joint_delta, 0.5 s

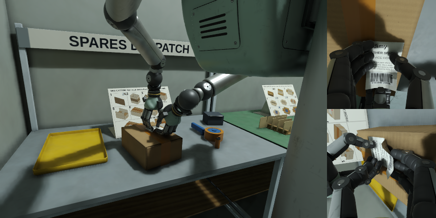R joints 60 29 -110 113 -3 -79 -73, 509 -28 966, 75 7 -66, -66 -5 -75, 38, tips 0 -24 145, 23 25 147, 0 31 145, -23 23 147. L joints 89 -5 -126 62 -56 15 -102, 577 -20 943, 0 -1 -100, 10 -100 1, 28, tips 0 24 145, 23 -22 147, 0 -22 147, -23 -22 147. Torso joints 903. Base. Camera -180 344 1247, 85 -47 -25, -47 -88 3

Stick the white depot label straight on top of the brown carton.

R503499491513503488506492t500500500i500497500m500492502r500500500 L498502499504504493501499t500499500i500499500m500499500r500493502 B500500500
